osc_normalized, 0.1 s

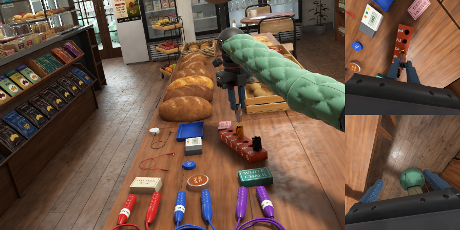R 638 69 267, 0 0 -100, 0 -100 0, 110. L 967 541 148, 1 0 -100, -19 -98 0, 21. Camera 99 1215 560, 84 -42 -35, -49 -86 -16

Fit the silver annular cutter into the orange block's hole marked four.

[0.000, 0.001, 0.000, 0.000, 0.000, 0.000, -1.00, -0.071, 0.015, -0.058, 0.000, 0.000, 0.000, 0.99]
